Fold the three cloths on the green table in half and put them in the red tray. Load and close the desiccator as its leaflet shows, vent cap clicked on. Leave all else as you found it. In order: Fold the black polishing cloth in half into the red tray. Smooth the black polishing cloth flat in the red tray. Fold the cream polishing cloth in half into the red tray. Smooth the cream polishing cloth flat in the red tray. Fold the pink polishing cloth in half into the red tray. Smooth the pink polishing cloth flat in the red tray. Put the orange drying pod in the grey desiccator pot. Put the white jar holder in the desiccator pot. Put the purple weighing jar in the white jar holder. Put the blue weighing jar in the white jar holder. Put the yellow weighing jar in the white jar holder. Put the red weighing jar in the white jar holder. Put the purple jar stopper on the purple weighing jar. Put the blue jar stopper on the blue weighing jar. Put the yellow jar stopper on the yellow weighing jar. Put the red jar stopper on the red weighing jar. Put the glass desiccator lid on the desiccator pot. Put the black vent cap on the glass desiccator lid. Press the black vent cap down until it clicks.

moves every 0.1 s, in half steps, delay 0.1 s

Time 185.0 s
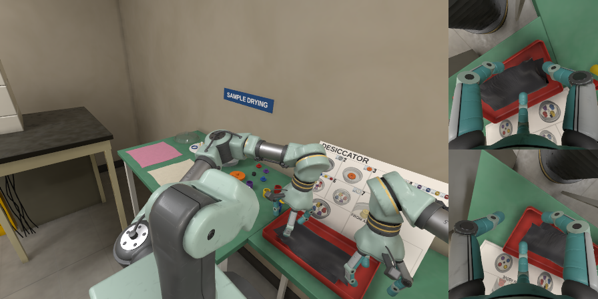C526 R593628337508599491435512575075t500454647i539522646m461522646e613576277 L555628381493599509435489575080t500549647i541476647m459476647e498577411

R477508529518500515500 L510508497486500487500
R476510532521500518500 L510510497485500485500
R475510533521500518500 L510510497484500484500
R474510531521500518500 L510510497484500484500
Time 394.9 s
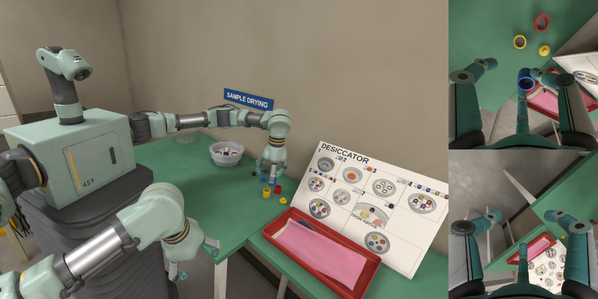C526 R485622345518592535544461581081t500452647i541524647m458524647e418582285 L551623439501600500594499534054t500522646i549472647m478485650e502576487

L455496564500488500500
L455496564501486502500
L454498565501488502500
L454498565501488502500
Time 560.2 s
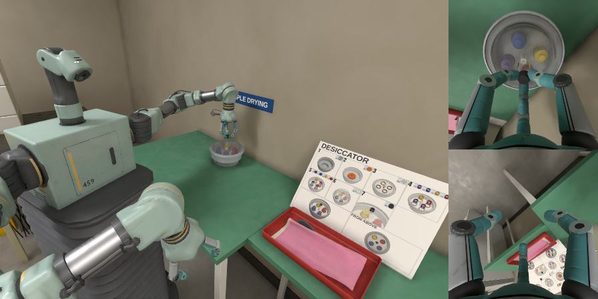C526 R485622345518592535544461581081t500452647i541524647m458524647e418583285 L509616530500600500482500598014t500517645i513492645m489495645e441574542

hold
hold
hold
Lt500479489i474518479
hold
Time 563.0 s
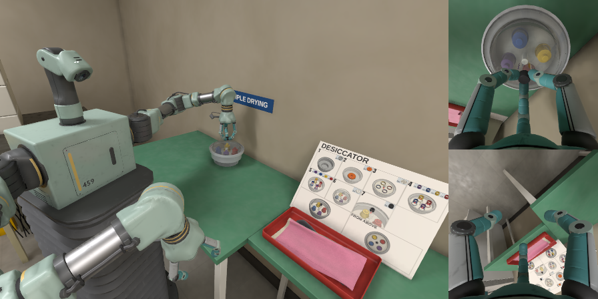C526 R485622345518592535544461581081t500452647i541524647m458524647e418583285 L509619529505600494482507598014t500518646i513493645m489495645e438577543

L497502499
L497502499
L497502499
L497502499
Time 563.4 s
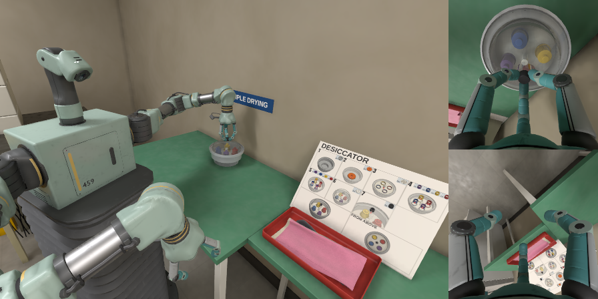C526 R485622345518592535544461581081t500452647i541524647m458524647e418583285 L509620529505600494482507598014t500518646i513493645m489495645e437577543

L497504499
L497498499
hold
hold
hold
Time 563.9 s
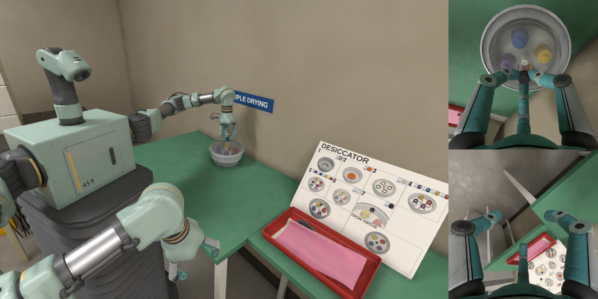C526 R485622345518592535544461581081t500452647i541524647m458524647e418583285 L509620529505600494482506598014t500518646i513493645m489495645e437577543

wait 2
Lt500482491i477515483m521513485
Lt500492497i490507495m509506495
Lt500501500i501500500m499500500
L497498499t500502500i502499500m499499500
Lt500503500i502499500m498499500
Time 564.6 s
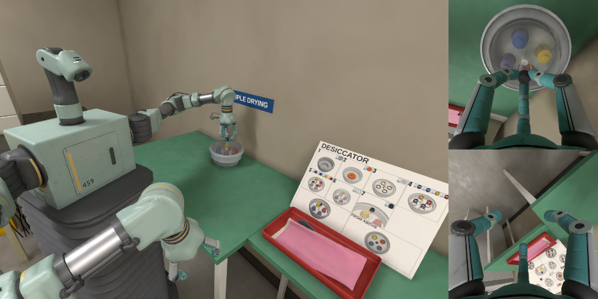C526 R485622345518592535544461581081t500452647i541524647m458524647e418583285 L509620529505600494482506598016t500519646i514493646m488495645e437577543

Lt500503500i503498500m497498500
Lt500503500m497498500
hold
Li502499500m496497500
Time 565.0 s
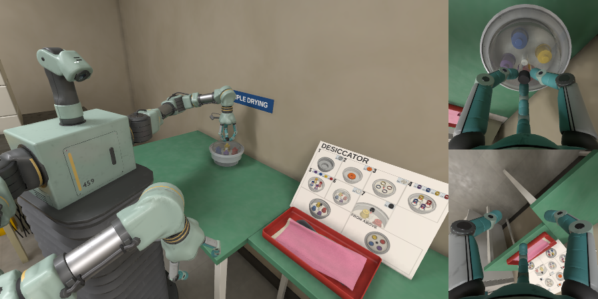C526 R485622345518592535544461581081t500452647i541524647m458524647e418583285 L509621529505600494482507598022t500522646i517491646m485493645e438577543

Li502498501m496496501
Li502498501m496496501
Li502498501
Lm498499501
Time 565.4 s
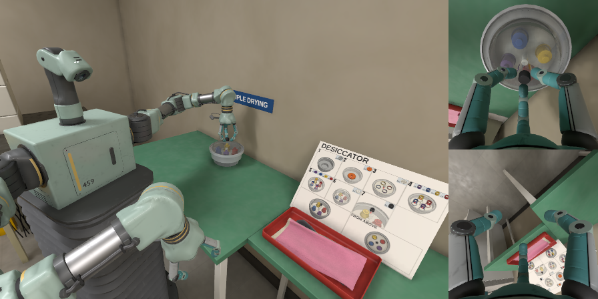C526 R485622345518592535544461581081t500452647i541524647m458524647e418583285 L509621529505600494482507598028t500523646i519489646m481490646e437577543

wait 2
L497494499
L497490499
L497486499
L497484499
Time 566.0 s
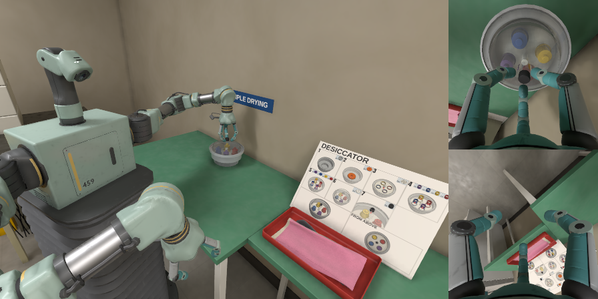C526 R485622345518592535544461581081t500452647i541524647m458524647e418583285 L509620529505600494482507598031t500523646i520489647m480488647e438577543

L496482500503500501500
L496480500504500503500
L496480500507500505500
L497482499508500507500
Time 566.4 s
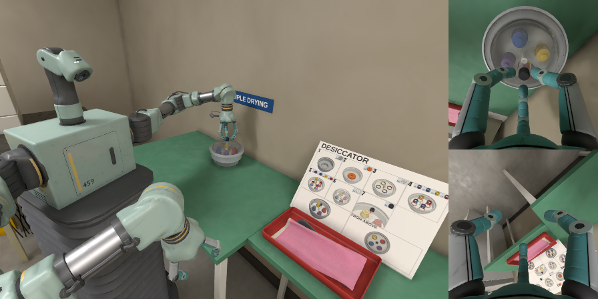C526 R485622345518592535544461581081t500452647i541524647m458524647e418583285 L509618530505600495482505598031t500523646i520489647m480488647e438576543

L497484499
L497488499505500504500
hold
hold
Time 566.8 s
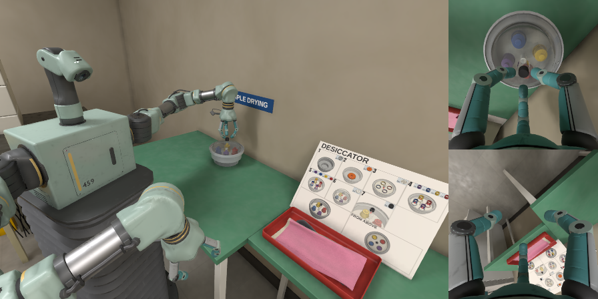C526 R485622345518592535544461581081t500452647i541524647m458524647e418583285 L508615530501600499482501598031t500523646i520489647m480488647e440574542

hold
L497496499
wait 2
Lt500496500i496502500m505502500
hold
Lt500496500i495502500m505503500
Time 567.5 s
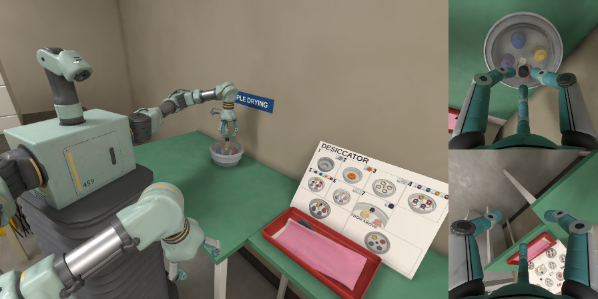C526 R485622345518592535544461581081t500452647i541524647m458524647e418583285 L508615530501600500482500598030t500523646i520489647m480489647e441573542

Lt500496500i495503500m505503500
Lt500496500i496503500m505503500
Lt500496500i495503500m505503500
Lt500496501i495503500m505503500
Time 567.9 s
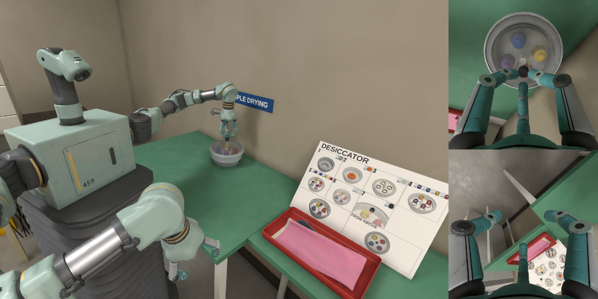C526 R485622345518592535544461581081t500452647i541524647m458524647e418583285 L508615530501600500482500598017t500517646i514492647m486492647e441573542

Lt500496501i495503500m505503500
Lt500495500i495503500m505503500
Lt500494500i495503500m505503500
Lt500494499i495503499m505503499
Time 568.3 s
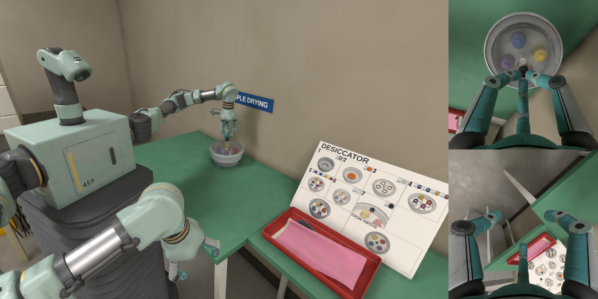C526 R485622345518592535544461581081t500452647i541524647m458524647e418583285 L508615530501600500482500598005t500512647i509495647m492495647e440573542

Lt500494499i496502499
Lt500497498i495503497m505503497
Lt500496498i493503497m507504497
Lt500496498
Li494503497m507504497
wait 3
L497498499
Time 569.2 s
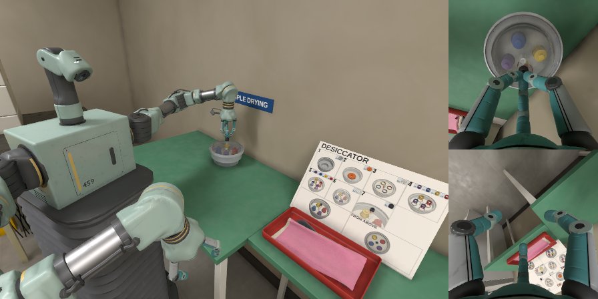C526 R485622345518592535544461581081t500452647i541524647m458524647e418583285 L508615530501600500482500598000t500508647i507497647m494497648e440573542

L497500499
L497502499m506503496
L497502499
L497502499
L497502499
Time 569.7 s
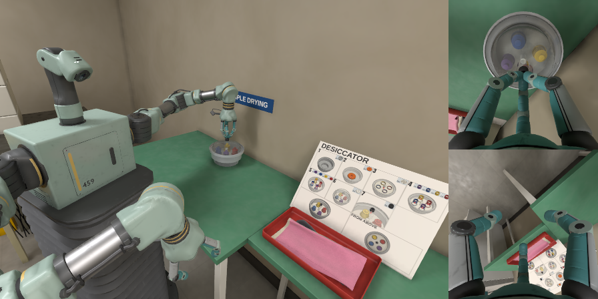C526 R485622345518592535544461581081t500452647i541524647m458524647e418583285 L508616530501600500482500598000t500508647i507497647m494497648e440574542

L497502499
L497496499i495503497
Lm506503497
hold
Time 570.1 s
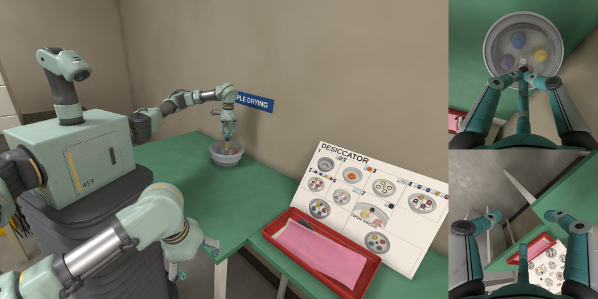C526 R485622345519592535544461581081t500452647i541524647m458524647e418583285 L508616530501600500482500598000t500508647i506497647m494497647e440574542

L497498499
Lm505504497
hold
hold
